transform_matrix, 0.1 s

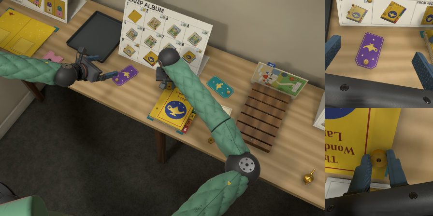R 851 4 40, 0 0 -100, -40 92 0, 24. L 737 249 180, 80 -19 -58, -23 -97 0, 110. Base. Camera 229 -347 1193, 39 25 -89, 49 -87 -3
right matrix: -0.915 -0.403 0.001 0.851 -0.403 0.915 0.001 0.004 -0.001 0.000 -1.000 0.040; gripper: 0.024
left matrix: 0.560 -0.231 0.795 0.737 -0.132 -0.973 -0.190 0.249 0.818 0.001 -0.576 0.180; gripper: 0.110
base: 0.000 0.000 0.000

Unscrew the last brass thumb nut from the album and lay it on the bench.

right matrix: -0.679 -0.735 0.000 0.849 -0.735 0.679 0.000 0.003 0.000 0.000 -1.000 0.040; gripper: 0.000
left matrix: 0.560 -0.231 0.795 0.737 -0.133 -0.973 -0.189 0.249 0.817 0.001 -0.576 0.180
